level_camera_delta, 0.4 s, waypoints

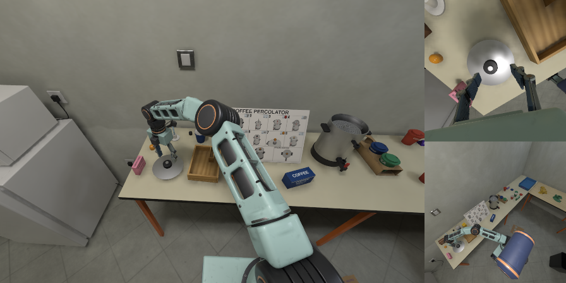R -234 669 562, 1 100 -1, 90 -2 -44, 82. Base. Camera 772, 0 71 71, 100 0 0

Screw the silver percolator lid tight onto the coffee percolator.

R496515502501500501500 B500500500
